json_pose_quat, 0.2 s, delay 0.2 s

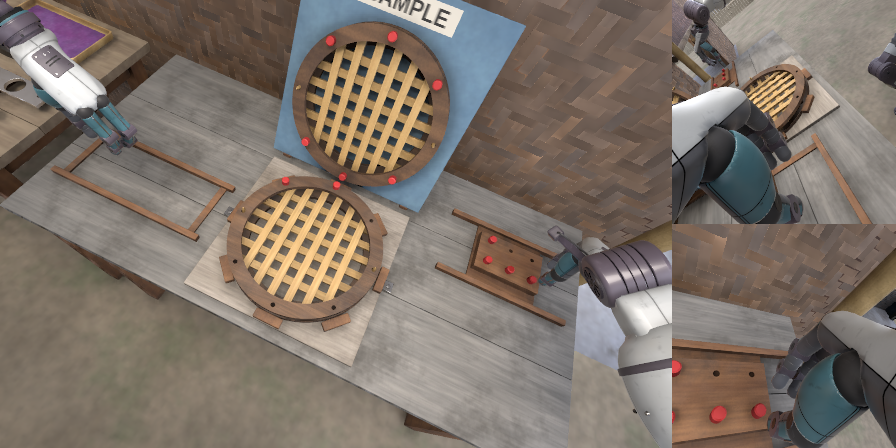R 827 -485 103, 0 0 -100, 84 -55 0, 26, tips 22 35 153, 34 81 154, 9 81 154. L 655 443 202, 1 -2 -100, 8 100 -2, 42, tips 21 -26 153, 29 -89 154, 6 -89 155. Base. Camera 386 -57 729, 48 7 -87, 37 -92 13
{"right": {"position": [0.827, -0.485, 0.103], "rotation": [0.002, -0.880, -0.475, 0.001], "gripper": 0.026, "thumb": [0.022, 0.035, 0.153], "index": [0.034, 0.081, 0.154], "middle": [0.009, 0.081, 0.154]}, "left": {"position": [0.655, 0.443, 0.202], "rotation": [0.008, 0.041, 0.999, -0.012], "gripper": 0.042, "thumb": [0.021, -0.026, 0.153], "index": [0.029, -0.089, 0.154], "middle": [0.006, -0.089, 0.155]}, "base": [0.000, 0.000, 0.000]}

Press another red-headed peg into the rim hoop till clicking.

{"right": {"position": [0.827, -0.488, 0.087], "rotation": [-0.001, -0.880, -0.474, 0.000], "thumb": [0.021, 0.035, 0.153], "middle": [0.009, 0.082, 0.154]}, "left": {"index": [0.029, -0.088, 0.154], "middle": [0.006, -0.089, 0.154]}}
